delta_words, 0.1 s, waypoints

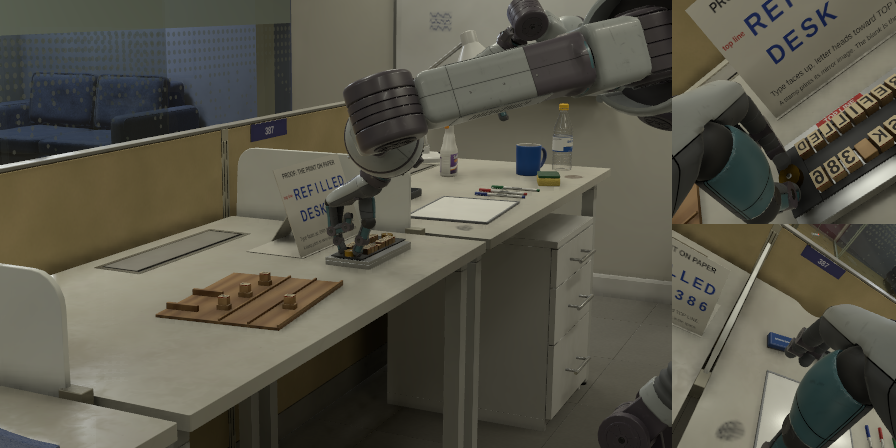R 333 267 2577, 0 100 0, -81 0 59, 119, tips 21 -14 152, 30 130 154, 6 130 155. L 26 513 2228, -2 100 0, 84 2 -54, 7, tips 22 -38 152, 24 -76 154, 9 -55 79. Base. Camera 555, 0 20 98, 100 0 0

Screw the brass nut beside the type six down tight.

R left 2 down 1 away 1 tipaway 0i500500500 L left 1 down 12 cw 10 tipright 1 close 7t504468488i506532486m500500500 B500500500
